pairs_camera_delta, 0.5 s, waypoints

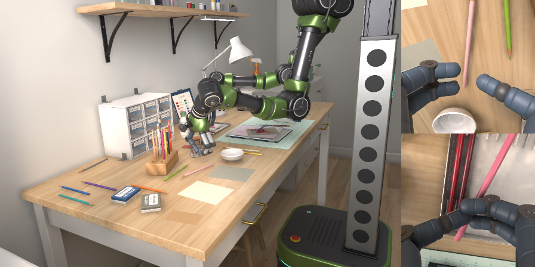R 40 -30 1588, -9 94 33, 26 -30 92, 0, tips 0 -5 128, 12 1 127, -12 7 131. L -2 73 1126, 6 96 28, -65 -17 74, 17, tips 0 18 129, 12 -16 130, -12 -16 130. Base. Camera 1188, -6 -96 -28

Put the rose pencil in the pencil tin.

R: position x=+1 y=+7 z=-2 rotation rx=-0.4 ry=-15.8 rz=-4.7 grip=+1 thumb thumb_x=+0 thumb_y=+9 thumb_z=-4 index index_x=+0 index_y=-4 index_z=-2 middle middle_x=+0 middle_y=-16 middle_z=-12 | L: position x=+0 y=-1 z=+1 rotation rx=-0.2 ry=+0.0 rz=+0.1 grip=+1 thumb thumb_x=+0 thumb_y=+0 thumb_z=-1 index index_x=+0 index_y=+1 index_z=-1 middle middle_x=+0 middle_y=+1 middle_z=-1 | base forward=+0 left=+0 turn_left=+0.0
